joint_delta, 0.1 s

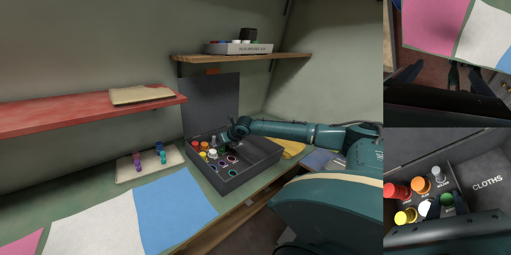R joints 68 85 -81 102 64 -49 -141, 497 -492 67, 55 -12 -82, -21 -98 0, 28. L joints 110 70 -91 129 -73 100 -120, 330 269 210, 0 0 -100, 0 -100 0, 110. Torso joints 366. Base. Head -33 30. Camera 105 -49 497, 73 -47 -50, -55 -84 0

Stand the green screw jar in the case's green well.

R494496497497492509507495 E500501
